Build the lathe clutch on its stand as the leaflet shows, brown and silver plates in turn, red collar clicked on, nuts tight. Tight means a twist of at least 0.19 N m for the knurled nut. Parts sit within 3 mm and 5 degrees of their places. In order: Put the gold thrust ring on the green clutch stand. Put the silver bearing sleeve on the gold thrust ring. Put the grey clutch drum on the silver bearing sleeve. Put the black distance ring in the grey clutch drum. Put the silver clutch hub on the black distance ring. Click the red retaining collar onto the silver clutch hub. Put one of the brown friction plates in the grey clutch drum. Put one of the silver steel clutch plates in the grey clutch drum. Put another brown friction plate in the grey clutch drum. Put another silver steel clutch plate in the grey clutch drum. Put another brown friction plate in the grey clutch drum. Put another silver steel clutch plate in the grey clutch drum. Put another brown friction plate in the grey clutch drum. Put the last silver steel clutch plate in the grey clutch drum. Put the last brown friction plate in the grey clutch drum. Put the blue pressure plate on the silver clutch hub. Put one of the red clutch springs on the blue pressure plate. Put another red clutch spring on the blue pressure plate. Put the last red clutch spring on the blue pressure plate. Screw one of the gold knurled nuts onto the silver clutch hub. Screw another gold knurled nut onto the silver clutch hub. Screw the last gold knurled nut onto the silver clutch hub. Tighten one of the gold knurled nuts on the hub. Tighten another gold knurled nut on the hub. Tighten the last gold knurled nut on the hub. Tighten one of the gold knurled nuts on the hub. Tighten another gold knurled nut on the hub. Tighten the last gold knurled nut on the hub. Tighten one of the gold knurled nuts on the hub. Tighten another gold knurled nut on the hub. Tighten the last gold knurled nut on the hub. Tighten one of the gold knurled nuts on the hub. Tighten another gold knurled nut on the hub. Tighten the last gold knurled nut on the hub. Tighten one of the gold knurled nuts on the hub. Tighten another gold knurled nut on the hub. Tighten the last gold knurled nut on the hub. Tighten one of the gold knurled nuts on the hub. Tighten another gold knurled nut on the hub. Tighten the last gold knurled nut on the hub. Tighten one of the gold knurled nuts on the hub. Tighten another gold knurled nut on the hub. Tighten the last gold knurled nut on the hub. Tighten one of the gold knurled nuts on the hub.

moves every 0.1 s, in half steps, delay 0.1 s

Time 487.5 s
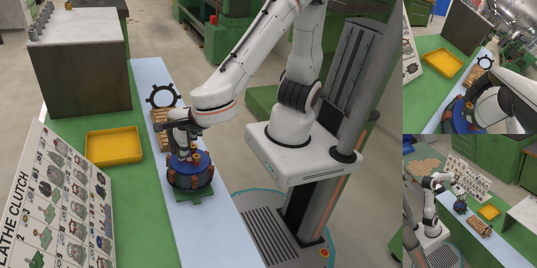C536 R487630405495600506476493597015t522551676i533584678m509591679r486557589l470556581e565522438

R496502499499614496500t501507498m499489496r500501497l500500498
R496500499497614497500t500507498i499494498m500486495r499501497l501501498
R497500499497614499500t499508498i499493498m500488496r499501497l501501497
R499500498497614499500t499506498i499494498m499491496r500501498
R499498498496612499500t499502499i499498499m499497499r500500501l500499501
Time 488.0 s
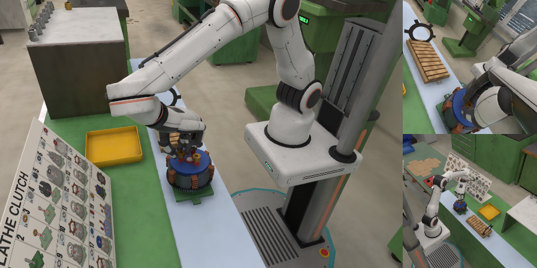C536 R486630406504600507576492565014t524553675i534585678m510591679r486559585l470558577e542533430

R501496496496602499500t499499500i499500500m500501500
R502486493494528500500t498498500i499500500m500501500
R503476490494444500500t499497500i499499499m500503500r500500501
R511474490496400501500t499497500i499499499m500503500
R522482490500388500500i499500499m500502500
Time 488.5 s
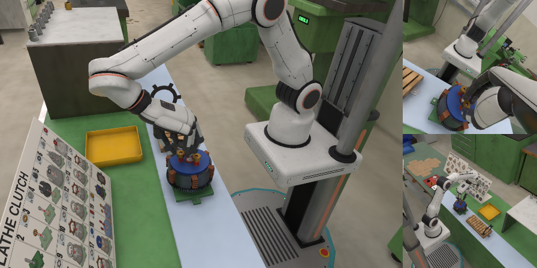C536 R487627405507600503596493528018t523551675i534589679m509592679r486559586l469557578e538534435

R533490491503386501500t499495501m500498499r500500503l500500502
R539496491503382501500t499495501i500501500m500497499r500498504l501498504
R544498493503382501500t499495501m500497499r500498504l501499505
R542498494503386501500i500501500r500500503l501499503
R537500496503386501500r500500503l501500502
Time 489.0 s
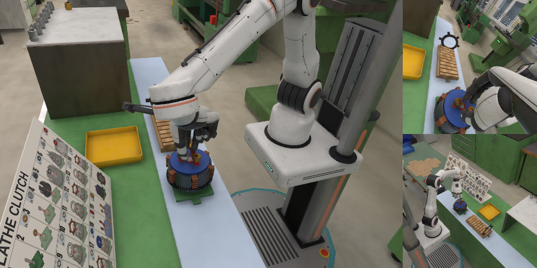C536 R495626403500600506519494598025t522544676i534589678m509592678r486557590l470555582e559524433

R527506499502386499500t499501500m500498500r500500503l500500502
R516512503500390500500t499505500i500496501m500494500
R506518506498400501500l500500501
R503518508498418501500t500504500i500495500m500495500
R502510506499456503500t501505499i500498499m500497499r500500499l501500499
